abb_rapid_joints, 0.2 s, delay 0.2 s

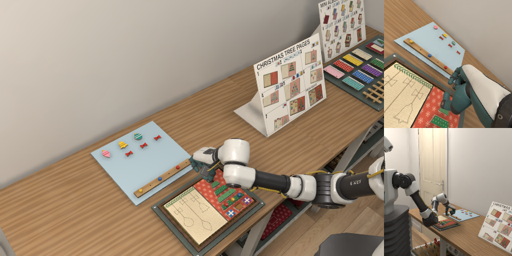R joints 4 27 108 1 -85 49, 436 -423 61, -2 2 -100, 72 -70 -3, 11, tips 17 28 107, 18 65 108, 7 43 74, -10 40 66, -21 39 60. Torso joints 365. Base. Camera 502 309 1008, -1 -71 -71, -99 -7 9
MoveAbsJ [4.1,27.5,107.5,1.3,-85.4,49.2], vmax, fine, tool0;
g_MoveTo 11.1;
Set_thumb [17.3,28.1,106.5];
Set_index [17.5,65.1,108.1];
Set_middle [6.5,43.4,74.4];
Set_ring [-9.8,40.0,65.9];
Set_little [-21.5,39.3,59.6];
Set_torso [365.0];
Set_base [0.0,0.0,0.0];

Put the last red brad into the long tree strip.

MoveAbsJ [17.3,28.3,87.0,3.1,-75.9,42.4], vmax, fine, tool0;
g_MoveTo 11.3;
Set_thumb [17.2,28.3,106.8];
Set_index [17.4,64.5,108.0];
Set_middle [6.5,43.5,73.7];
Set_ring [-9.8,40.4,65.6];
Set_little [-21.3,39.3,59.7];
